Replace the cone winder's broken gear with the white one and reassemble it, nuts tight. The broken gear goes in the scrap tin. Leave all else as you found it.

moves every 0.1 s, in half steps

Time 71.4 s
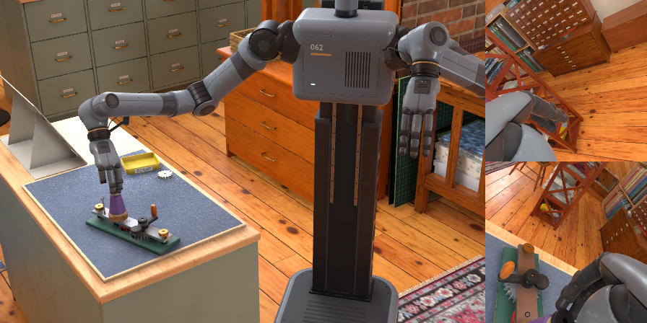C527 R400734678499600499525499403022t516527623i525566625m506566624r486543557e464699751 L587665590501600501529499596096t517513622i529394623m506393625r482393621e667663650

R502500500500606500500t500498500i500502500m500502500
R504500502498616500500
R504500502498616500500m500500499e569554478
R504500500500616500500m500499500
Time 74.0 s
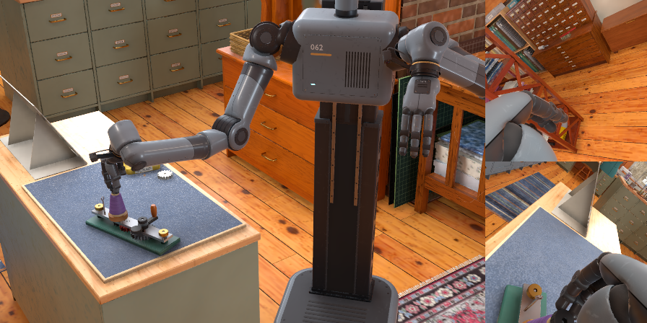C527 R399735678499600498455501589020t517528623i525565625m506565624r487540565e486708707 L587665590501600501529499596096t517513622i529394623m506393625r482393621e667663650

R502502504500428500500i499493498m500494498r500500497
R502502504500396500500r500500497
R504500504500386500500e515532585
R502502504500384500500r500500497
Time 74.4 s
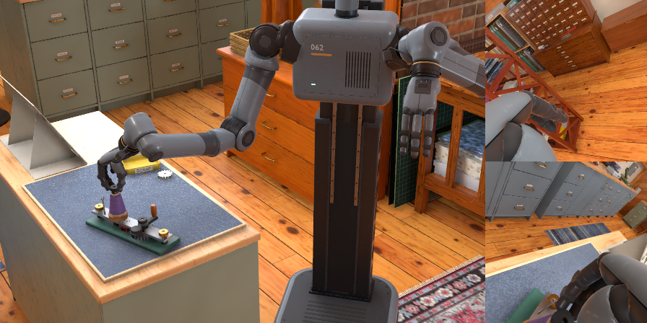C527 R399735678499600499414500551019t517529623i525564624m506565624r487541562e491717724 L588665590501600501529499596096t517513622i529394623m506393625r482393621e667663650

R502502504498382500500
R502502504498382498500t501512497r500500497
R502502506498384498500e460484575
R500502506498384500500
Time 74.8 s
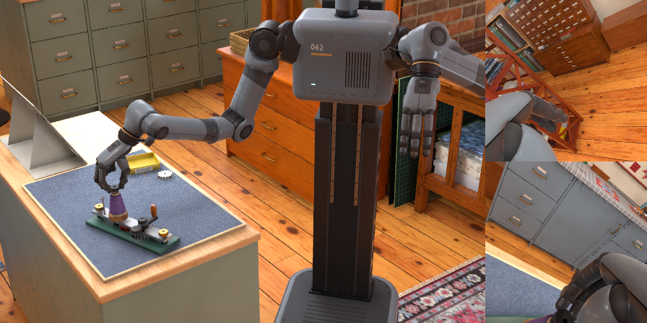C527 R400734678500600500411500455019t516529623i525564624m506565624r487541559e489717745 L588665590501600501529499596096t517513622i529394623m506393625r482393621e667663650

R500502506498384500500r500501498
R500502506498384498500
R500502504498384498500e414444499
R500502504498384498500r500502499
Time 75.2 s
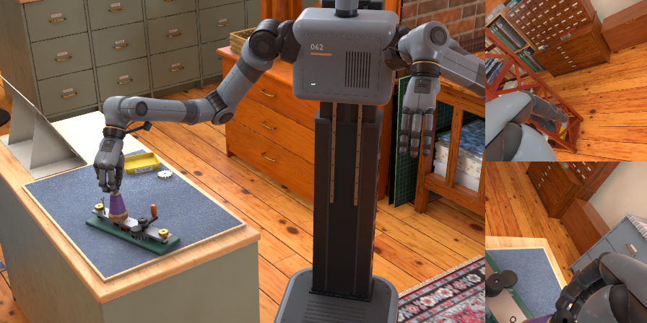C527 R400734678498600500479500402019t516529623i525564624m506565624r487541557e475708755 L587665591501600501529499596096t517513622i529394623m506393625r482393621e667663650

R500502504498384498500
R498500504498410498500
R500500502500458498500
R502500502500490498500t500506498i500497499m500498499
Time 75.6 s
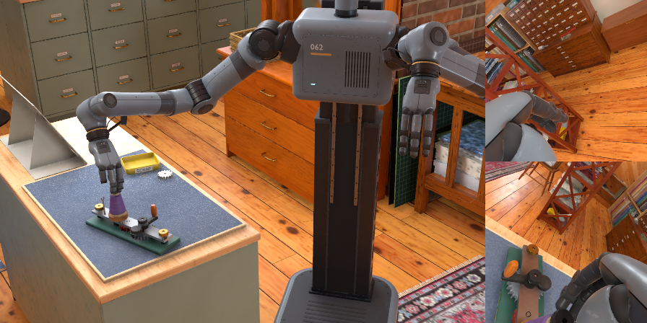C527 R400734678499600499539499408019t517529623i525565624m506564624r486543556e462697750 L587665590501600501529499596096t517513622i529394623m506393625r482393621e667663650

Rt499500500i500499500m500501500
R500502502500528498500t500499500i500501500
R502502502500574500500t500498500i500502500m500502500e541540509
R504502502500606500500t500498500i500502500m500502500
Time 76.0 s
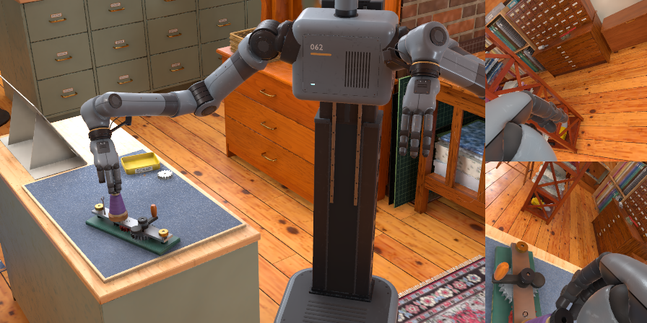C527 R400734678500600499515499401022t516527623i525566625m506566624r486543556e467702753 L587665590501600501529499596096t517513622i529394623m506393625r482393621e667663650

R504500502500614500500e568556501
R504498500500616502500
R502500498500616502500
R502500498500616502500e553540430
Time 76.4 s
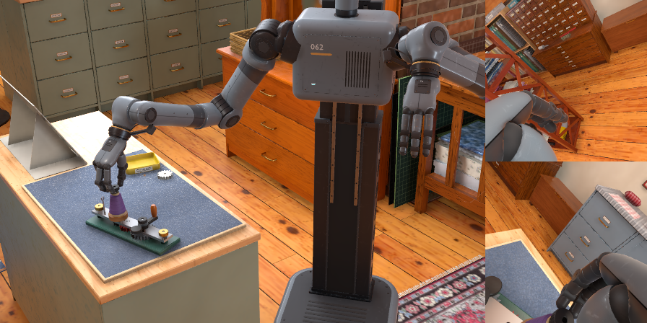C527 R400734678500600499434499425025t516526623i525568625m506567624r486543556e483713753 L588665590501600501529499596096t517513622i529394623m506393625r482393621e667663650

R502502500500616502500r500499502
R502500498500614502500i500501500m500501500r500498504
R502500498502616500500r500497506
R502500498502616500500t500499500r500498507
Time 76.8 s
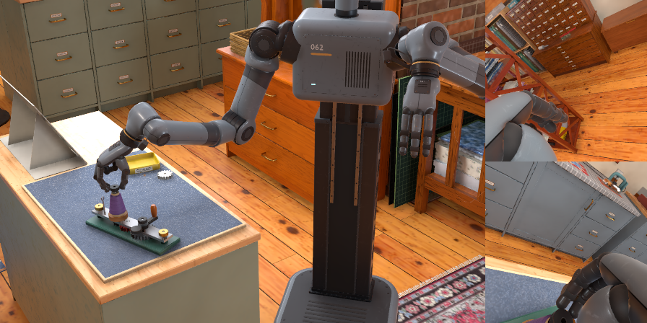C527 R400734678500600498400500503026t516525623i525568625m506568624r487541560e491718735 L587665590501600501529499596096t517513622i529394623m506393625r482393621e667663650

R502502500504616502500
R502502500504616500500t500504500i500496500m500496500r500500505e467456382
R500500500502616500500
R500496502502590500500
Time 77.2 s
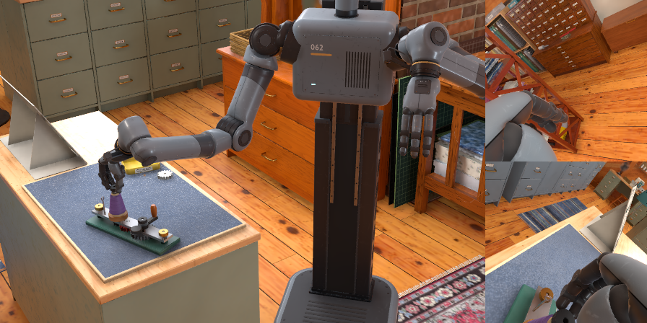C527 R399735678499600497439502579022t516527623i525566625m506566624r487540566e487712713 L587665590501600501529499596096t517513622i529394623m506393625r482393621e667663650

R504498502504544500500m500500499
Rt501508498i500497499m500497499r500500497
Rt502510497i500496498m500495498
R504498504500476500500t501507498i500497499m500496499
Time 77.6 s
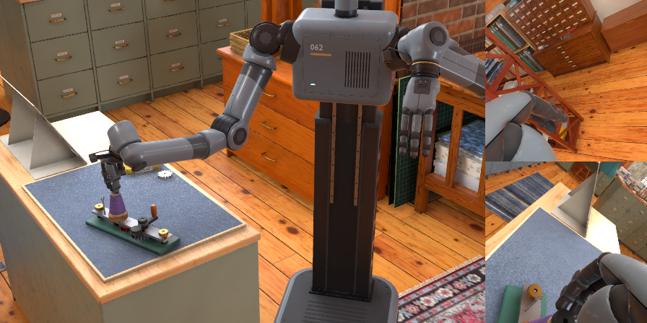C527 R399735678499600499455501590021t516528623i525565625m506566624r487540565e485708708 L587665590501600501529499596096t517513622i529394623m506393625r482393621e667663650

R504500504500436500500t501508498i500496499r500500497
R504500504498410500500t500509498i500495499m500496498r500500497
R504498504498400500500t500507498i500496499e512528573
R502498504500422500500t500509498r500500497
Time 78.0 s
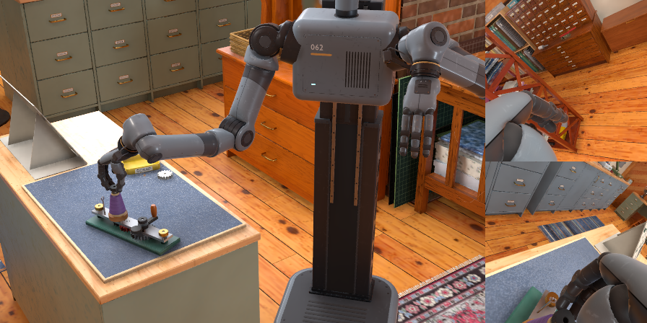C527 R400735678499600499412500548020t517529623i525565624m506566624r487540561e491716723 L588665590501600501529499596096t517513622i529394623m506393625r482393621e667663650

R500500504500462500500t500510497i500495498m500495498
Rt500505499i500497500m500498500r500500499
Rt500501500i500501500m500501500r500500502
R502498504500524500500t500499500m500502500r500500502
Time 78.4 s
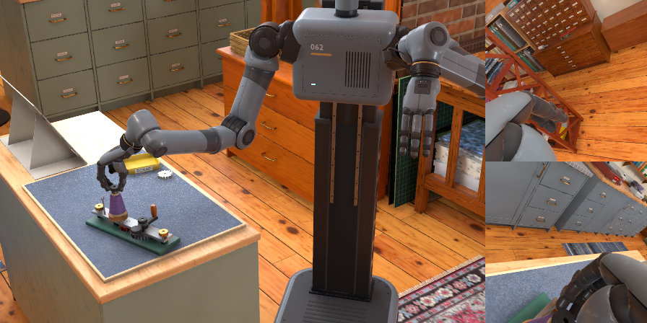C527 R400735678499600499406500533020t517529623i525565624m506565624r487540559e491717727 L587665590501600501529499596096t517513622i529394623m506393625r482393621e667663650

R500500504500564500500t500499500i500502500m500502500
R500502502500592500500m500502500
R500500500500600500500m500501500
R502500500500578500500
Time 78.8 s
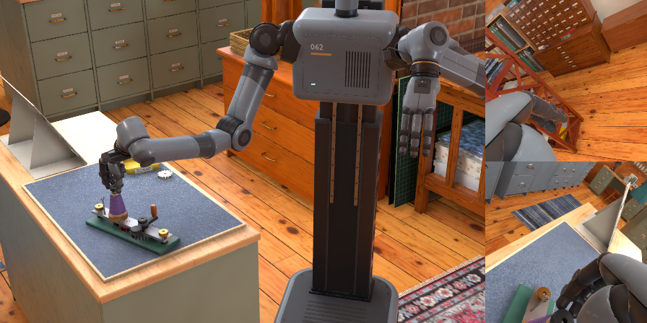C527 R399735678499600498442501581025t517526623i525567625m506568624r487540561e487711711 L587665590501600501529499596096t517513622i529394623m506393625r482393621e667663650

R504500502502536500500
Rt500499500i500501500r500500501
Rt500499500
hold
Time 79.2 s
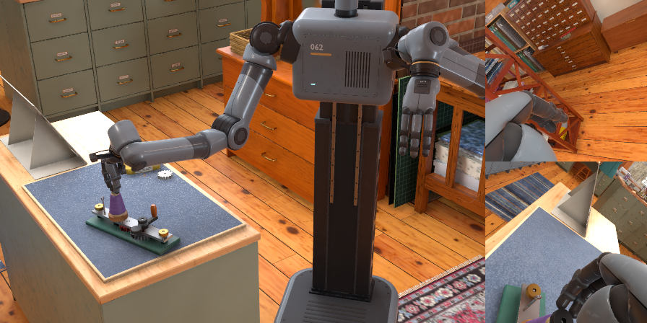C527 R400735678500600499455501589025t517526623i525568625m506568624r487540562e486708707 L587665591501600501529499596096t517513622i529394623m506393625r482393621e667663650

hold
Rt499502500i500497500m500499501r500500505
Rt499504500i500495500m500497501
Rm500496501
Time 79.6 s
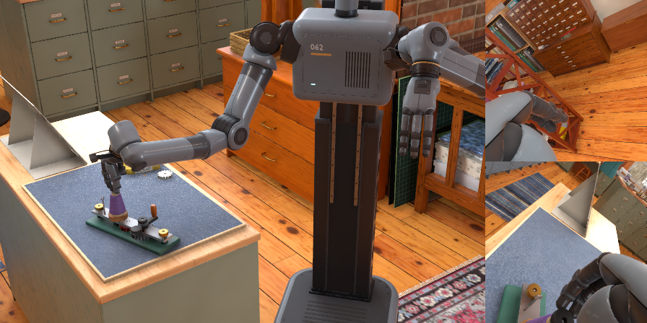C527 R400735678500600499455500589023t517527623i525566625m506567624r487540566e486708707 L587665590501600501529499596096t517513622i529394623m506393625r482393621e667663650

Rt500501500i500501500m500495500
Rt501504499i500498499m500499499
Rt501511497i500494498m500497498r500500497
R502500502498494500500t501513497i499492498m500496498
